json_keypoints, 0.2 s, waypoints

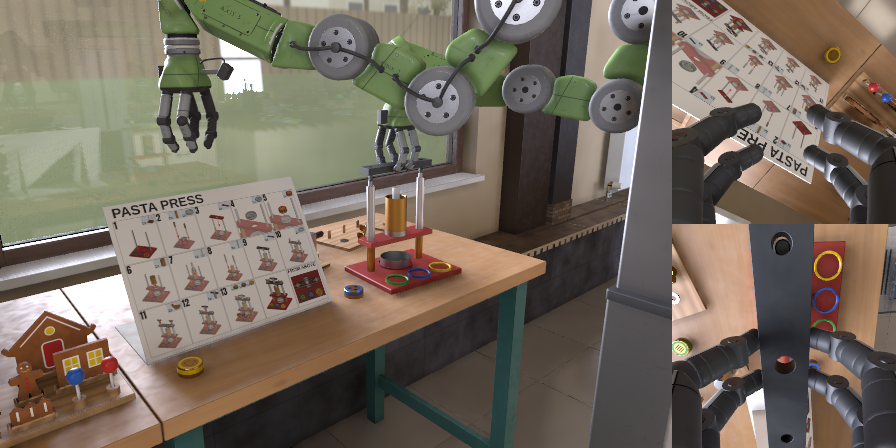R 538 -11 275, 0 -1 -100, -100 7 0, 29, tips 18 -22 146, 18 23 146, -18 23 146, -18 -22 146. L 530 513 382, 0 1 -100, -58 82 1, 34, tips 19 25 146, 18 -25 146, -18 -25 146, -18 25 147. Base. Camera -394 899 509, 76 -59 -28, -62 -79 -2
{"right": {"points": [537.6, -9.7, 394.6, 562.2, -12.3, 274.6, 513.4, -8.8, 274.5], "thumb": [18.5, -21.7, 145.8], "index": [18.4, 23.2, 146.1], "middle": [-18.4, 23.2, 145.6], "ring": [-18.4, -21.8, 145.7]}, "left": {"points": [530.0, 512.2, 501.9, 514.2, 534.8, 382.1, 545.1, 490.9, 381.7], "thumb": [18.8, 24.5, 146.3], "index": [18.4, -25.2, 146.3], "middle": [-18.4, -24.6, 146.3], "ring": [-18.4, 24.6, 146.6]}, "base": [0.0, 0.0, 0.000]}

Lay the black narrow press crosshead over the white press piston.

{"right": {"points": [537.1, -9.9, 390.0, 554.4, -11.9, 270.0, 520.2, -9.4, 269.9], "thumb": [18.4, 8.4, 130.8], "index": [18.4, -20.1, 120.8], "middle": [-18.4, -19.9, 121.4], "ring": [-18.4, 19.3, 122.6]}, "left": {"points": [529.6, 512.1, 502.2, 513.7, 534.6, 382.3, 544.6, 490.8, 382.0], "thumb": [18.8, 24.5, 146.4], "index": [18.4, -24.6, 146.3], "middle": [-18.4, -24.8, 146.3], "ring": [-18.4, 24.3, 146.3]}, "base": [-0.1, -0.1, 0.000]}
